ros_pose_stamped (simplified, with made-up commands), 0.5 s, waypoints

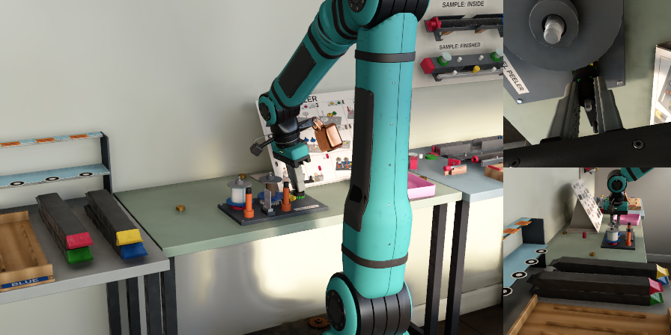R 529 33 43, 8 -24 -97, 95 32 0, 16. Camera -1042 405 568, 95 -15 -28, -16 -99 -1
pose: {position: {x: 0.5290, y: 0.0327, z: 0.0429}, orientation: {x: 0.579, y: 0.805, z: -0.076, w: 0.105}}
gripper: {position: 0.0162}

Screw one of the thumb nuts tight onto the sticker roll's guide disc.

pose: {position: {x: 0.5293, y: 0.0325, z: 0.0457}, orientation: {x: 0.579, y: 0.805, z: -0.076, w: 0.105}}
gripper: {position: 0.0342}
